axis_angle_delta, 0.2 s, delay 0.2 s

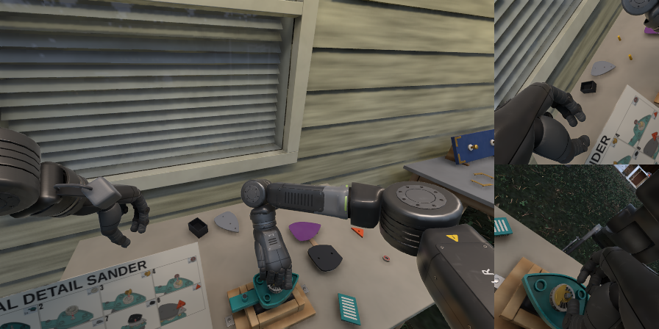R 407 -76 129, 0 0 -100, -95 -30 0, 13, tips 17 27 107, 17 67 108, 6 43 74, -9 40 66, -22 39 59. L 372 223 323, 0 0 -100, -98 18 0, 19, tips 15 -30 124, 24 -63 125, 7 -64 125, -10 -41 66, -21 -39 60. Base. Camera 105 2 613, 89 -1 -46, -1 -100 0

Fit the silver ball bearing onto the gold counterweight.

right position: 1.2 -3.9 2.0; rotation: 0.00 0.00 -1.00 15.3; gripper: 1.9; thumb: -0.1 -0.4 0.0; index: -0.1 0.3 0.0; middle: 0.0 0.0 -0.1; ring: 0.0 0.0 0.0; little: 0.0 0.0 0.0
left position: 0.0 0.0 0.0; rotation: 0.90 -0.43 -0.06 0.1; gripper: 1.9; thumb: 0.0 0.0 0.0; index: 0.0 -0.1 0.1; middle: 0.0 0.0 0.0; ring: 0.0 0.0 0.0; little: 0.1 0.0 0.0
base: 0.0 0.0 0.0
